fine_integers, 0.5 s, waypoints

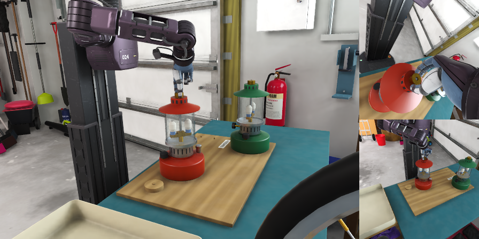R 444 -175 1111, -1 0 -100, -52 86 1, 29, tips 12 19 104, 20 60 105, 5 60 105, -8 33 55, -18 33 50. Base. Camera 870 -968 1281, -46 84 -28, 88 47 -4
44433,-17478,111065,8435,-30197,-71,2852,1204,1854,10442,2016,5965,10533,533,5968,10547,-801,3343,5492,-1759,3301,4964,0,0,0

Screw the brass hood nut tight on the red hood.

44423,-17619,110992,5043,-30940,128,686,1220,2447,10443,2019,5366,10539,534,5249,10554,-809,3344,5439,-1738,3296,4978,-11,4,1
